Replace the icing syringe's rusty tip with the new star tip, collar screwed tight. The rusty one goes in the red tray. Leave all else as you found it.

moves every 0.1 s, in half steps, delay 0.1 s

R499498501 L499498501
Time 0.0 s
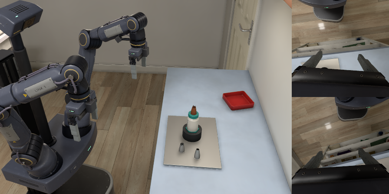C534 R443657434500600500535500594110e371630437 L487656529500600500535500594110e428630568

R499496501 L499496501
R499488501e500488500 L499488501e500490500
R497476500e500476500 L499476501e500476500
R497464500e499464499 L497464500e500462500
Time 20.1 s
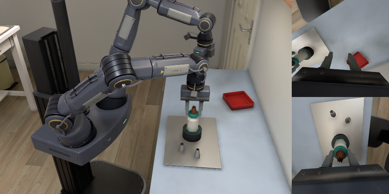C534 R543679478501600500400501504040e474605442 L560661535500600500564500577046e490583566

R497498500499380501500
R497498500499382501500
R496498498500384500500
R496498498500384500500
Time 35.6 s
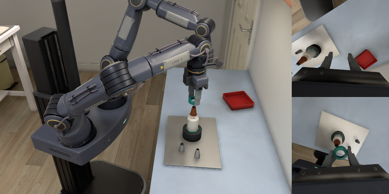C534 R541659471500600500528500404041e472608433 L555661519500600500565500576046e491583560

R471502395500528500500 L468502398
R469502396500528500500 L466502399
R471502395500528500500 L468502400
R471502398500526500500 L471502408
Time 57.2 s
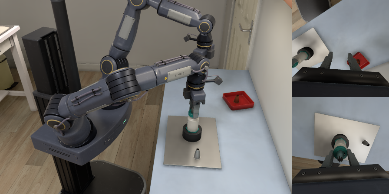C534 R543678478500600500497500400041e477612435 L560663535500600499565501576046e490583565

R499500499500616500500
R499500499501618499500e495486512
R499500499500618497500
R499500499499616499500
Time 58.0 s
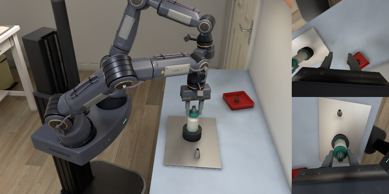C534 R543679478500600500401500513041e474605443 L560663535500600499565501576046e490583565

R499500499499616499500
R499500499499620499500e495490518
R497500497499618499500
R497500497499616499500
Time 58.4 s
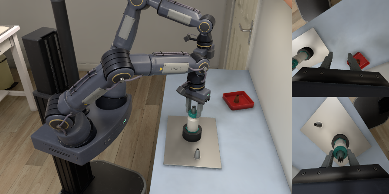C534 R543679478500600500443500582041e473602447 L560663535500600499565501576046e490583565

R496500498500616500500
R497500500500620500500
R497500500499616501500
R497500500499618501500
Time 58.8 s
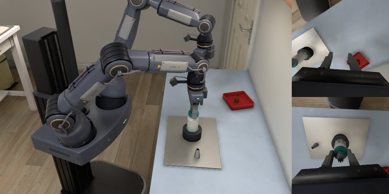C534 R543679478500600500523500597041e471600452 L560663535500600499565501576046e490583565

R496500498500618500500
R496502498500618500500
R497502500500618500500
R497502500499618501500
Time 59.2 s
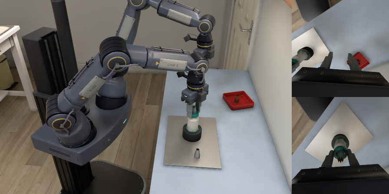C534 R543679478500600500587500549041e470597458 L560663535500600499565501576046e490583565

R497502500500618500500
R497502500500616500500
R499502499500618500500
R499502499500616500500
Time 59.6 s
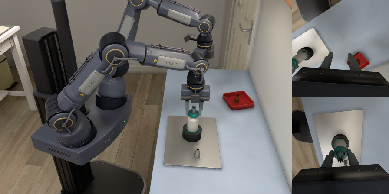C534 R543679478500600500597500477041e469596463 L560663535500600499565501576046e490583565

R499502499500616500500e500500524
R497502500500614500500
R497502500500598500500
R497502500500580500500
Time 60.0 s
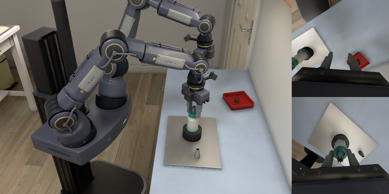C534 R543679478500600500543500410041e468596470 L560663535500600499565501576046e490583565

R497500500500546500500e499504523
hold
hold
R499500499501500499500
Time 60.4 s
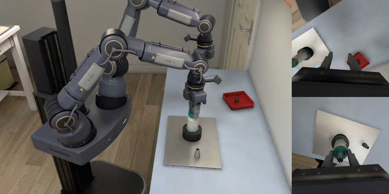C534 R543679478500600500524500403041e468596473 L560663535500600499565501576046e490583565

hold
hold
R497500500500496500512
R497500500500488500500
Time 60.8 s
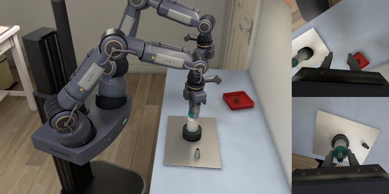C534 R543679478500600500524500403041e468596473 L560663535500600499565501576046e490583565

R497500500500466500500
R499500499501442499500
R497500500501416499500
R497498500500396500500
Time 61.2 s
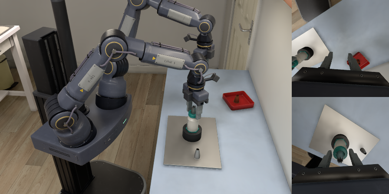C534 R543679478500600500559500419053e468596470 L560663535500600499565501576046e490583565

R497498500500384500500
R499498499500382500500
R497498497500382500500
R496498498500384500500
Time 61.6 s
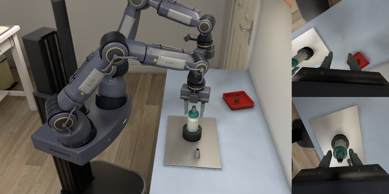C534 R543679478500600500599500489053e469597464 L560663535500600499565501576046e490583565

R497498500500384500500
R497500500500384500500
R497500500500384500500
R496500498500382500500
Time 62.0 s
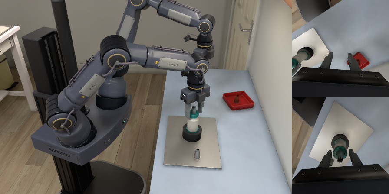C534 R543679478500600500575500566053e470598458 L560663535500600499565501576046e490583565

R497498500500382500500
R499498499500384500500
R499498499500384500500
R499500499500384500500
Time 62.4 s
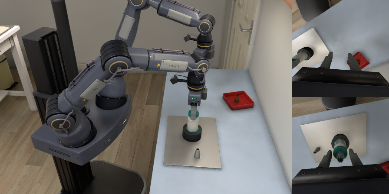C534 R543679478500600500500500600053e471600452 L560663535500600499565501576046e490583565

R497500500500384500500
R497498500500382500500
R496498498500384500500e509518471
R497498500499382499500
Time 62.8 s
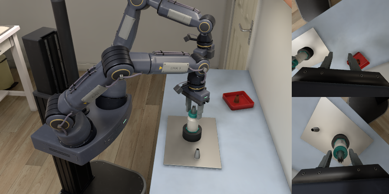C534 R543679478500600500426500568053e473602447 L560663535500600499565501576046e490583565

R497500500499382499500
R497498500500382500500
R499500499500382500500
R499498499500382500500
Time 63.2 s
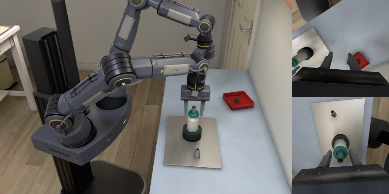C534 R543679478500600500401500490053e474606442 L560663535500600499565501576046e490583565

R497498500500384500500
R497498500500382500500
R496500498500384500500
R497500500500382500500e510524478
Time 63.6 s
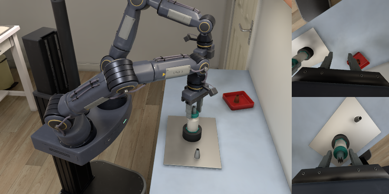C534 R543679478500600500440500420053e476609438 L560663535500600499565501576046e490583565

R499498499500382500500
R499498499500386500500
R497498500500406500500
R497498500500432500482
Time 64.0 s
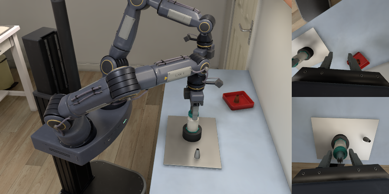C534 R543679478500600500514500401053e477613435 L560663535500600499565501576046e490583565

R497500500500460500500
R497500500501480499500
hold
hold
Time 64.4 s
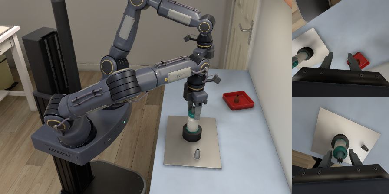C534 R543679478500600501533500406041e477614434 L560663535500600499565501576046e490583565

hold
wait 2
R497498500500528500490
R497498500500560500500
R497498500500590500500
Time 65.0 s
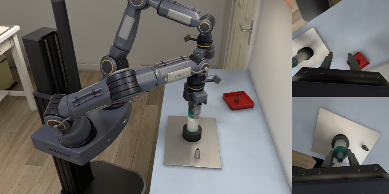C534 R543679478500600501521500402041e477613435 L560663535500600499565501576046e490583565

R499498499500606500500e497488511
R499498499500616500500
R499498499500618500500
R497498500500618500500
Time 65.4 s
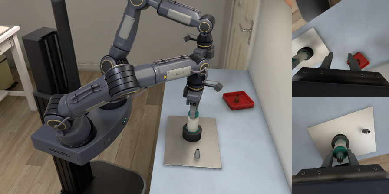C534 R543679478500600500448500414041e476609438 L560663535500600499565501576046e490583565

R497498500500618500500
R497498500500618500500
R497498500500616500500
R497498500500618500500
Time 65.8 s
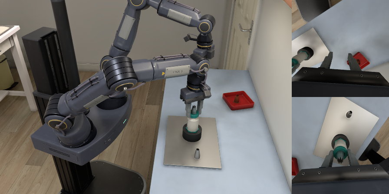C534 R543679478500600500402500482041e474605442 L560663535500600499565501576046e490583565

R497498500500616500500
R499498499500618500500e495490518
R499498499500618500500
R497500500500616500500
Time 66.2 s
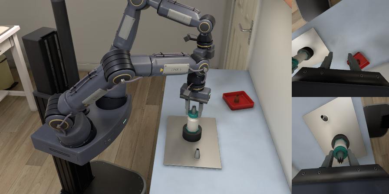C534 R543680478500600500420500560041e473603447 L560663535500600499565501576046e490583565

R497500500499618499500
R497500500499616499500
R499500499501616499500
R499500499501618499500
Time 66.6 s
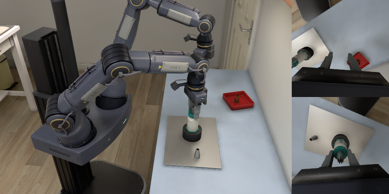C534 R543680478500600500492500600041e472600452 L560663535500600499565501576046e490583565

R499500499500616500500
R499500499499618499500
R499500499499618499500
R499500499499616499500
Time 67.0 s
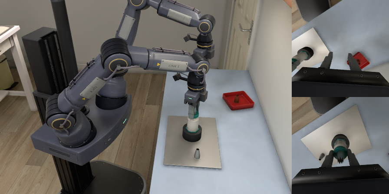C534 R543680478499600500561500579041e471598457 L560663535500600499565501576046e490583565

R499500499499616499500e496496522
R499500499499616499500
R499500499500616497500
R499500499499616499500
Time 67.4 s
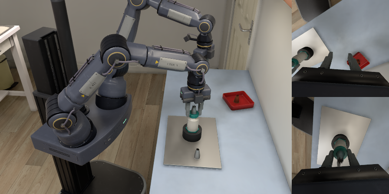C534 R543680478499600500600501498041e469597463 L560663535500600499565501576046e490583565

R499500499499618499500
R499500499500616500500
R499500499499614499500
R497500500499600499500
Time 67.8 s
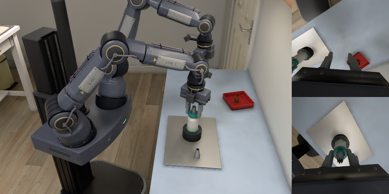C534 R543680478500600501565501424041e469597470 L560663535500600499565501576046e490583565

R497500500499578499512
R499500499500542500500
R499500499500506500500
R497500497500470500500
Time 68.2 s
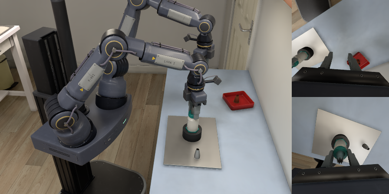C534 R543680478500600500525500403045e468597473 L560663535500600499565501576046e490583565

R496498498499442499500
R497496500500416497500
R497498500500398500500
R497500500500390500500
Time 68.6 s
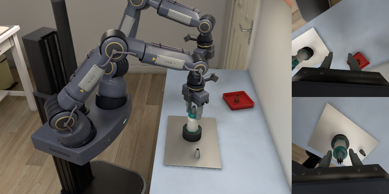C534 R543680478501600500566500425053e468596469 L560663535500600499565501576046e490583565

R497498500500386500500
R497498500500388500500
R497498497500388500500
R497498500500388500500
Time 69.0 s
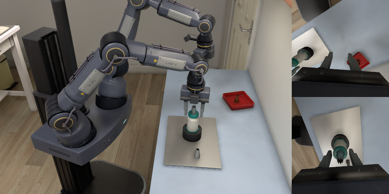C534 R543680478500600500600500495053e469597462 L560663535500600499565501576046e490583565

R497498500500388500500
R497498500500386500500
R497498497500386500500
R499498499500388500500
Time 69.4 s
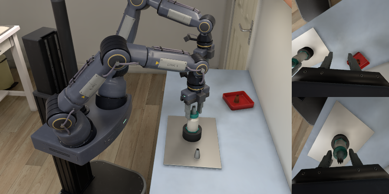C534 R543680478500600500572500569053e470598457 L560663535500600499565501576046e490583565

R497500500500388500500
R497500500500388500500
R496500498500388500500
R497498500500386500500
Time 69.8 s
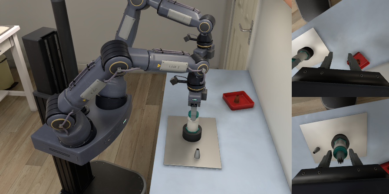C534 R543680478500600500501500600053e472600451 L560663535500600499565501576046e490583565

R497498500500388500500
R497498500500386500500
R499498499500388500500
R499498499500388500500
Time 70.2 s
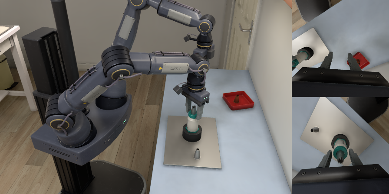C534 R543680478500600500428500569053e473603447 L560663535500600499565501576046e490583565

R497500500500390500500
R496500498499386499500
R497500500499386499500
R497498500500386500500
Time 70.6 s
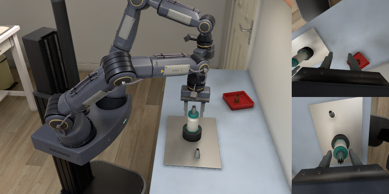C534 R543680477500600499400500496053e474605442 L560663535500600499565501576046e490583565

R499498499500392500500
R499498499500408500500
R497498500500434500482
R497498500500458500500
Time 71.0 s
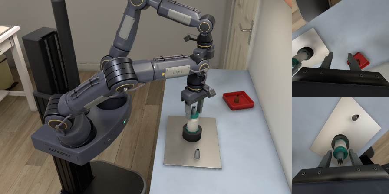C534 R543680477500600500423500437053e475608440 L560663535500600499565501576046e490583565

R497498500500480500500
R497500500500494500500
hold
hold
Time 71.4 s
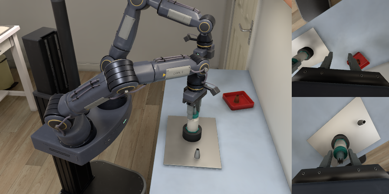C534 R543680478500600500437500423040e476608439 L560663535500600499565501576046e490583565

hold
hold
R497498500500528500491
R497498500501560499500e498496504
R497498500501588499500
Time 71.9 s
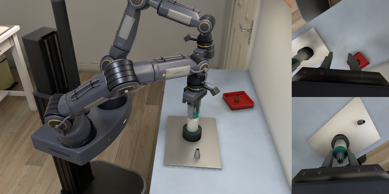C534 R543680478500600500427500431040e475608440 L560663535500600499565501576046e490583565

R497498500500604500500
R497500500500612500500
R499500499500614500500
R499500499500610500500
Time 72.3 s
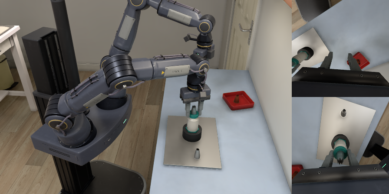C534 R543680478500600500400500499040e474605443 L560663535500600499565501576046e490583565

R499500499500610500500
R497500500500612500500
R497500500499614499500
R499500499499614499500
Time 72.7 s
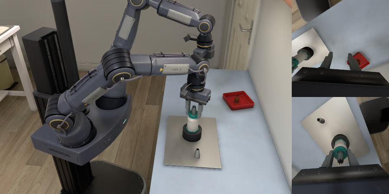C534 R543680478499600500429500570040e473602449 L560663535500600499565501576046e490583565

R499500499501614499500
R499500499501614499500e496492517
R499500499499612499500
R499500499499612499500
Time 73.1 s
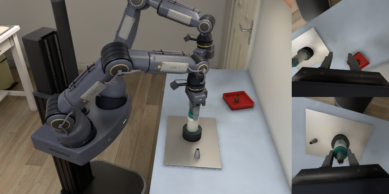C534 R543680478500600500501500600040e471600453 L560663535500600499565501576046e490583565

R499500499500614500500
R499500499500612500500
R499500499499612499500
R499500499499612499500
